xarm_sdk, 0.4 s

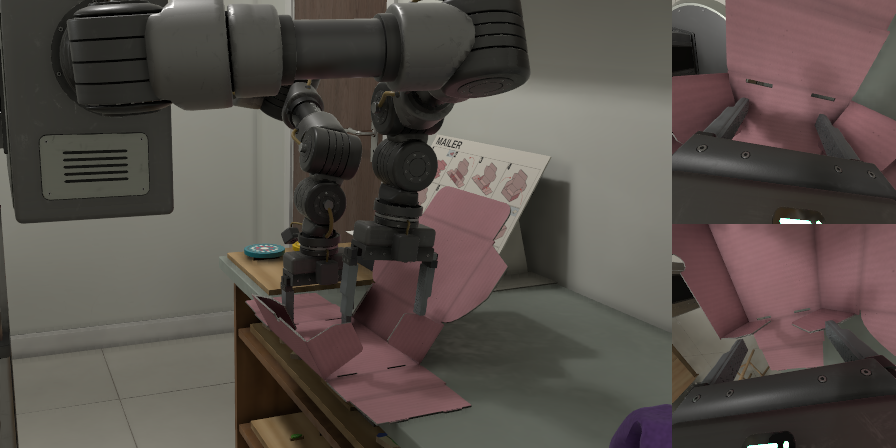R 442 -119 902, -12 0 -99, 99 1 -12, 110. L 420 80 815, 0 0 -100, 100 1 0, 94. Camera -58 -1097 1264, 39 90 -22, 92 -39 2
right.set_servo_cartesian([442.3, -119.1, 901.8, -173.2, 0.1, 90.8])
right.set_gripper_position(848)
left.set_servo_cartesian([419.9, 80.0, 814.9, -180.0, 0.2, 90.8])
left.set_gripper_position(724)

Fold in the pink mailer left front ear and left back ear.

right.set_servo_cartesian([423.8, -120.7, 885.6, -175.4, 0.3, 90.8])
right.set_gripper_position(606)
left.set_servo_cartesian([420.0, 79.9, 806.8, -180.1, -0.1, 90.8])
left.set_gripper_position(697)
